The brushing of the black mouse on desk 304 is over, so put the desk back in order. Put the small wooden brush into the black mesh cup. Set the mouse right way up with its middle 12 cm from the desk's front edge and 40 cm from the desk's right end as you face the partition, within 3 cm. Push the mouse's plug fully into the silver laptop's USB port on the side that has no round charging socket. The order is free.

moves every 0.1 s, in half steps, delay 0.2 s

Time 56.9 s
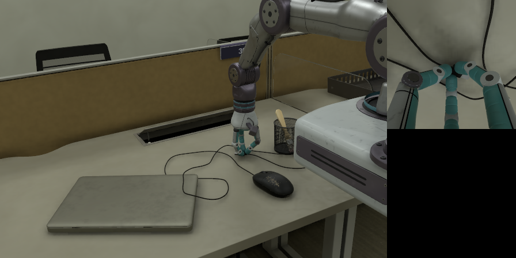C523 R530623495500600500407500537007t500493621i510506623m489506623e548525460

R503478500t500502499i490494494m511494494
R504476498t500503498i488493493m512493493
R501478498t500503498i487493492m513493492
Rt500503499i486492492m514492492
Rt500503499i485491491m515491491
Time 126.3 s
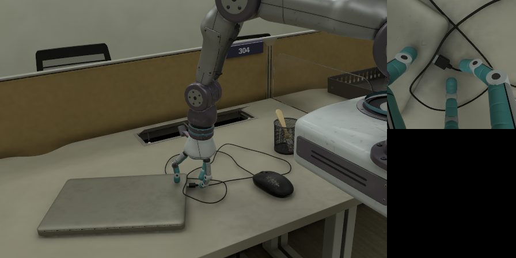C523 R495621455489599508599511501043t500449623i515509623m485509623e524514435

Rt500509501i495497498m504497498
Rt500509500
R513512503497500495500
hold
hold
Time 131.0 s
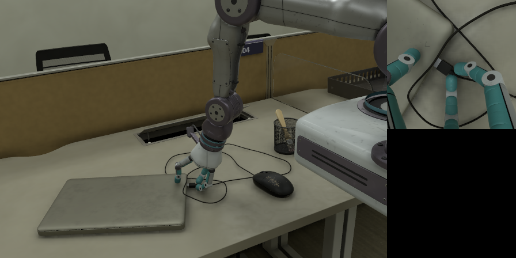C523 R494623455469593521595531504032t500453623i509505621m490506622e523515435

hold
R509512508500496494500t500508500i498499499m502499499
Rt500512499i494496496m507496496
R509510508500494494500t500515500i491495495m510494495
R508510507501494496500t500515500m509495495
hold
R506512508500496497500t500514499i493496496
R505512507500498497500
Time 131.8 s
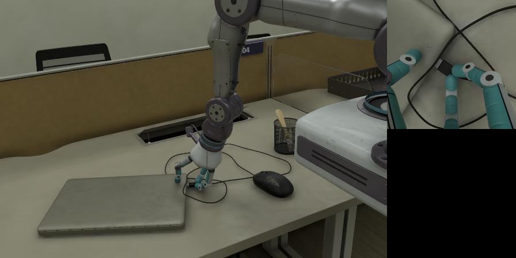C523 R494623455468592522595532507028t500454623i507504620m493504621e523515435

R505512507501498498500
R503510508
R502510507501496498500
hold
R499510507501498498500t500513499i492495496m508495495
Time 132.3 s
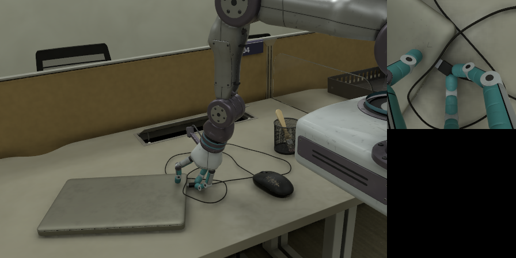C523 R494624455466591523594533508027t500455623i507504620m493504620e523516435

R499510507501498498500t500513499
R499510507503498500500t500513499
R498510509t500513499m509495495
R496510507500498500500
R498510506500498500500
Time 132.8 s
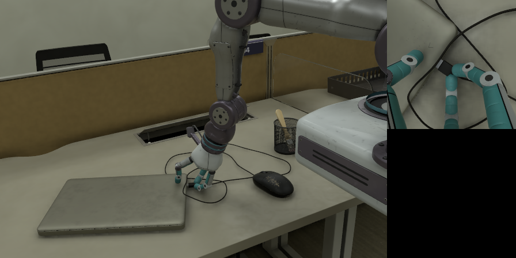C523 R494624455464590524593535509026t500457622i507504621m493504620e523516435

R499510507500498500500t500512499i491495495
R499510507501498498500t500512499m510494495
hold
hold
Ri490494495
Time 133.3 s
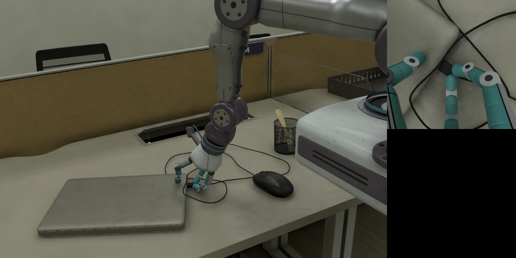C523 R493624455462589525592537509024t500459622i507504621m493504621e522517435

hold
hold
R502510507497498495500t500512499
R503510508497500492500
R506510508495500490500
R509510508495500490500i490494494
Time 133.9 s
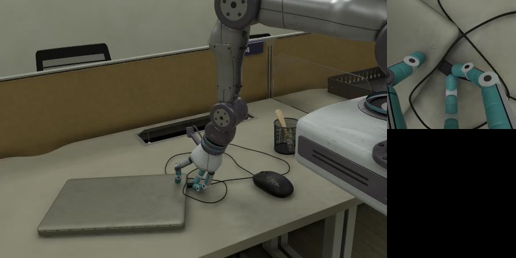C523 R493624455462589525593536509024t500459622i507504621m493504621e522517435

R512512508495498490500
R513512509495498490500m510494494
R515512507495500490500t500513499
R515514507495500490500m510494494
hold
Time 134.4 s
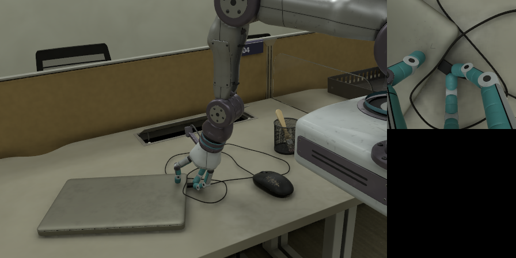C523 R493623455466591523594533508024t500458622i506504622m493504621e523515435

R516514509
hold
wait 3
R513510506497498492500
R509506505495498490500t500512499i492495495m508495495
R507500504493500489500t500510499i500500498m500500498
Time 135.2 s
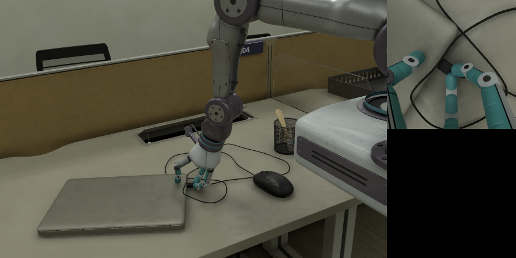C523 R493623455467592522594532507024t500458623i506504622m494504621e523515435

R504496501492500488500t500505500i516509501m484509502
R504490501492498485500t500502501i526515502m474515502
R507484501490498484500t500500501i526515502m474515502
R506476505492500488500
R505468504492500491500
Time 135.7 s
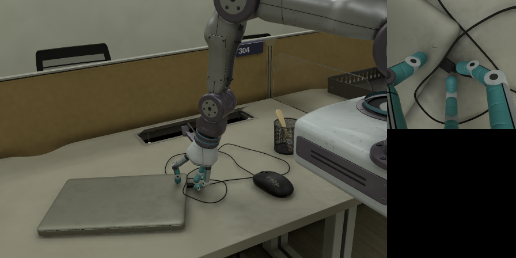C523 R493622454474595518596526505038t500461623i517510623m483510623e523513434

R506464502494500492500
R509460502494500492500
R517458502495500490500
R526456501495500490500
R531454500495500490500
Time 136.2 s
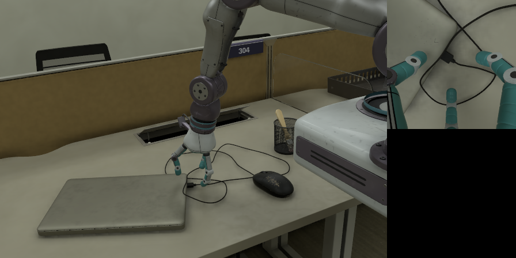C523 R494613454483598512599517504066t500460623i534520623m465520624e526505433

R534452500493500489500
R533458502494500492500
R528468501495500493500
R516482500
hold
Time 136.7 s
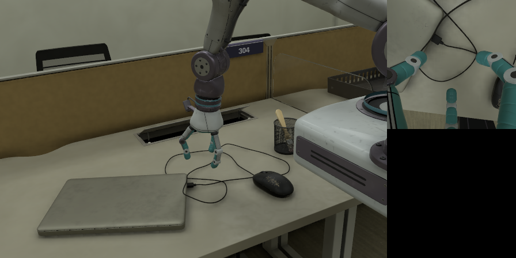C523 R501603454490599507599510503066t500460623i534520623m465520624e530497433

R503498500
hold
hold
hold
hold
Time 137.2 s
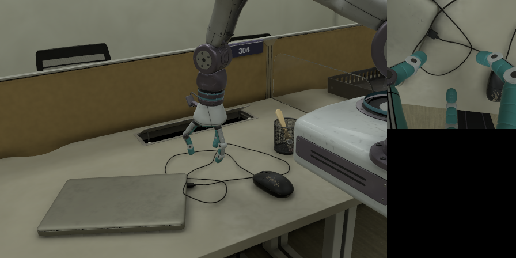C523 R503601454492599506600508503066t500460623i534520623m465520624e531495433

hold
hold
hold
hold
hold
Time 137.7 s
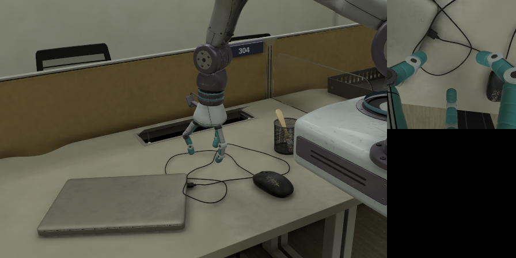C523 R503601454492599506600508503066t500460623i534520623m465520624e531495433

done
